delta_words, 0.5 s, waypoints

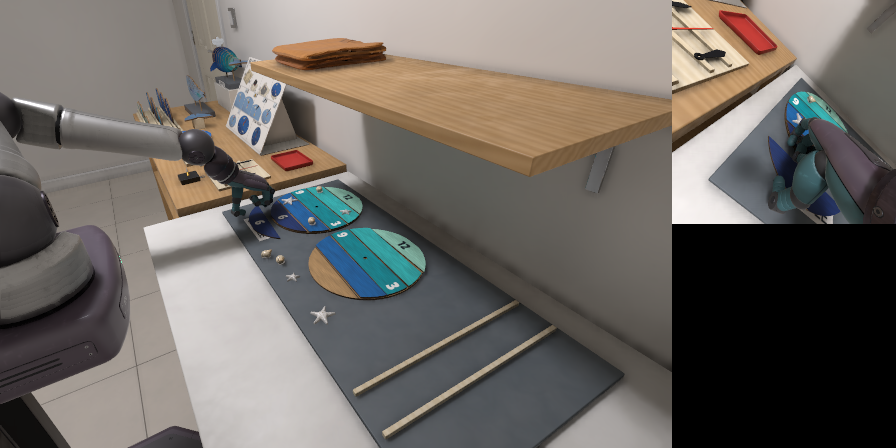R -232 476 867, 0 100 0, 79 0 61, 31, tips 15 15 108, 16 79 108, 6 44 74, -10 40 66, -22 39 60. Base. Camera 492, -2 52 86, 100 4 0

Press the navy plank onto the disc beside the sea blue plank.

R left 1 down 11 tipaway 0 open 1t500500500i500500500m500500500r500500500l500500500
